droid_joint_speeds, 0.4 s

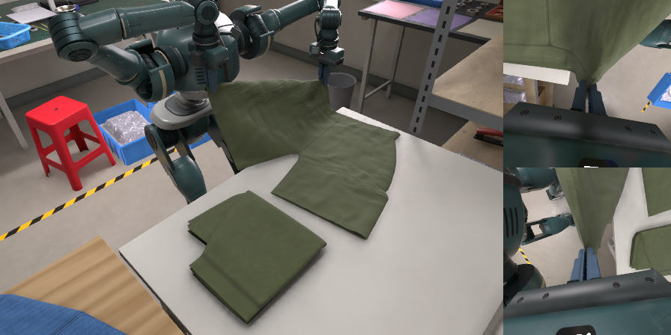R joints 148 44 -106 126 -41 89 -15, 266 -142 1039, -2 0 -100, 100 1 -2, 3. L joints 132 73 -119 129 -73 93 -37, 324 293 917, -2 0 -100, -100 1 2, 7. Torso joints 267. Base. Camera 1043 -703 1525, -58 51 -63, 69 72 -4

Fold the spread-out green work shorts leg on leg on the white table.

[-0.15, -0.12, -0.07, -0.42, -0.11, 0.12, -0.27, 0.96, 0.00, -0.22, 0.05, -0.32, 0.12, 0.03, -0.13, 0.96, 0.002, 0.000, 0.000, 0.000]
